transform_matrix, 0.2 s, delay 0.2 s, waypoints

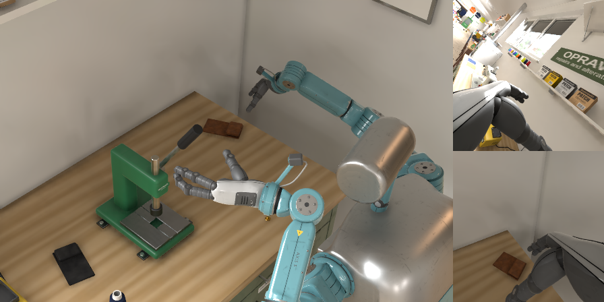R 717 -290 183, 38 42 -82, 54 -83 -18, 92, tips 15 -7 125, 21 100 126, 4 101 125. L 321 377 600, 98 -21 -2, -21 -98 -6, 96, tips 15 12 123, 21 -106 124, 4 -106 125. Camera -358 1148 1541, 47 -58 -66, -75 -66 5
right matrix: 0.753 0.535 0.383 0.717 0.373 -0.826 0.422 -0.290 0.543 -0.175 -0.822 0.183; gripper: 0.092; thumb: 0.015 -0.007 0.125; index: 0.021 0.100 0.126; middle: 0.004 0.101 0.125
left matrix: 0.010 -0.209 0.978 0.321 -0.068 -0.976 -0.208 0.377 0.998 -0.064 -0.024 0.600; gripper: 0.096; thumb: 0.015 0.012 0.123; index: 0.021 -0.106 0.124; middle: 0.004 -0.106 0.125

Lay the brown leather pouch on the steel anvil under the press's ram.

right matrix: 0.783 0.476 0.400 0.768 0.400 -0.878 0.261 -0.310 0.475 -0.044 -0.879 0.096; thumb: 0.015 -0.006 0.124
left matrix: 0.010 -0.209 0.978 0.321 -0.068 -0.976 -0.208 0.377 0.998 -0.064 -0.023 0.600
